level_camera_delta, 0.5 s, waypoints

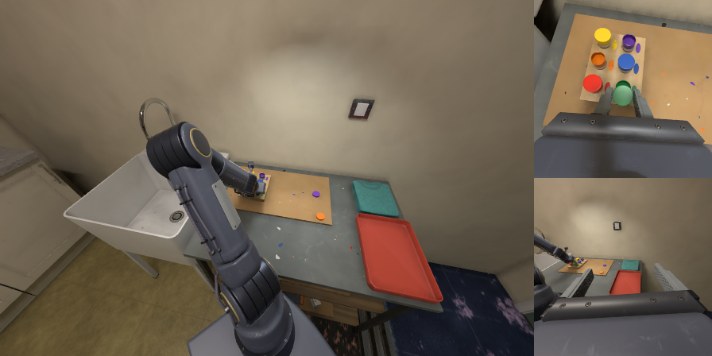R 463 281 -117, 1 10 99, 100 -5 -1, 110. L -54 624 594, 10 79 61, 99 0 -15, 36. Base. Head 56 43. Camera 1506, 0 68 73, 100 0 0

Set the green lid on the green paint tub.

R499500500 L503510518500501500464 B500500500 E497500
